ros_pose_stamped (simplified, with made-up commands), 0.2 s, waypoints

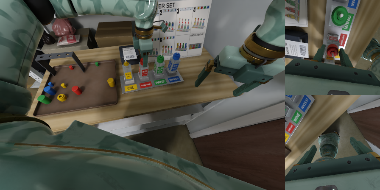R 398 -156 201, -1 0 -100, 0 -100 0, 110. L 520 132 133, -1 -1 -100, -88 -47 1, 46. Base. Head 18 60. Camera 154 21 457, 48 15 -87, 31 -95 0
right_pose: {position: {x: 0.3978, y: -0.1563, z: 0.2012}, orientation: {x: 1.000, y: 0.000, z: -0.005, w: 0.002}}
right_gripper: {position: 0.1100}
left_pose: {position: {x: 0.5204, y: 0.1318, z: 0.1331}, orientation: {x: 0.858, y: -0.513, z: -0.002, w: 0.005}}
left_gripper: {position: 0.0458}
base: {forward: 0.0000, left: 0.0000, turn_left: 0.000}
head: {pan: 0.314, tilt: 1.046}

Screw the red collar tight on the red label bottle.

right_pose: {position: {x: 0.3977, y: -0.1565, z: 0.2012}, orientation: {x: 1.000, y: 0.000, z: -0.005, w: 0.002}}
left_pose: {position: {x: 0.5197, y: 0.1325, z: 0.1335}, orientation: {x: 0.950, y: -0.311, z: -0.001, w: 0.005}}
base: {forward: 0.0000, left: 0.0001, turn_left: 0.000}
